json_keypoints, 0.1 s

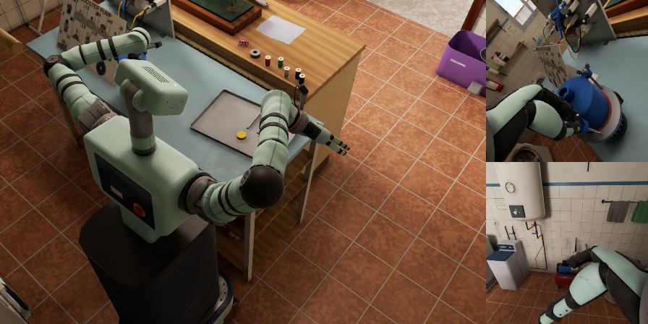R 369 -393 480, 68 -20 -71, -26 -96 2, 81, tips 13 -10 103, 18 89 104, 3 90 105. L 409 492 246, 0 0 -100, -25 -97 0, 6, tips 13 -28 105, 20 -46 106, 6 -47 105. Base. Camera -447 -715 1438, 49 38 -79, 63 -78 1
{"right": {"points": [287.8, -368.8, 564.7, 382.4, -344.0, 478.9, 355.7, -441.0, 480.5], "thumb": [12.6, -10.3, 103.3], "index": [17.8, 89.0, 104.3], "middle": [3.4, 89.7, 105.3]}, "left": {"points": [408.9, 492.2, 365.7, 405.7, 479.5, 245.7, 412.2, 504.7, 245.7], "thumb": [12.6, -27.5, 104.6], "index": [20.1, -45.6, 106.0], "middle": [5.6, -46.8, 105.5]}, "base": [0.0, 0.0, 0.000]}

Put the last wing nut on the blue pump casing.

{"right": {"points": [288.0, -368.5, 564.7, 382.6, -343.7, 478.8, 356.0, -440.7, 480.5]}, "left": {"points": [409.1, 492.2, 367.0, 406.8, 482.4, 247.0, 411.8, 501.8, 247.0], "thumb": [14.6, -36.5, 101.6], "index": [19.2, -40.6, 104.0], "middle": [4.9, -43.5, 103.5]}, "base": [0.0, 0.1, 0.000]}
